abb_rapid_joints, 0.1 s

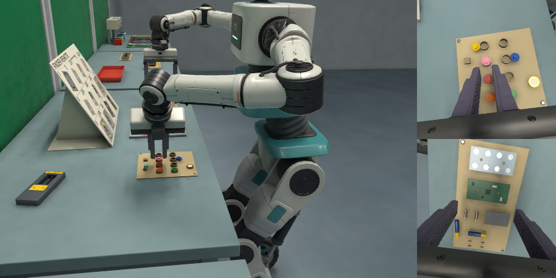R joints 98 63 -99 117 -88 86 -39, 400 -279 880, 1 0 -100, 100 6 1, 98. L joints 38 79 -47 111 -72 69 -64, 388 277 845, 4 -54 -84, -100 -6 0, 20. Torso joints 315. Base. Camera 334 1197 1252, -8 -93 -37, -100 8 2
T_ROB_R: MoveAbsJ [97.8,63.3,-99.3,117.4,-88.2,86.1,-39.4], vmax, fine, tool0;
T_ROB_R: g_MoveTo 98.3;
T_ROB_L: MoveAbsJ [38.1,78.8,-46.7,110.6,-71.7,69.3,-64.4], vmax, fine, tool0;
T_ROB_L: g_MoveTo 20.0;
Set_torso [314.6];
Set_base [0.0,0.0,0.0];

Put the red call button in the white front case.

T_ROB_L: MoveAbsJ [37.3,78.2,-47.2,110.2,-72.5,68.3,-64.8], vmax, fine, tool0;
T_ROB_L: g_MoveTo 15.0;
Set_base [0.2,0.0,0.0];
